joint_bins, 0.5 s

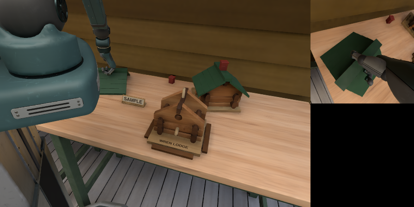R joints -72 68 77 35 91, 205 561 903, -57 19 -80, 76 -25 -60, 0, tips 83 70 82, 22 50 73, 6 34 82. Torso joints 834. Base. Camera 132 -428 1375, 30 76 -57, 93 -35 2

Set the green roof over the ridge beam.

128 130 126 128 128 0 122 132 128 128 128 128 128 128 128 128 128 128 128
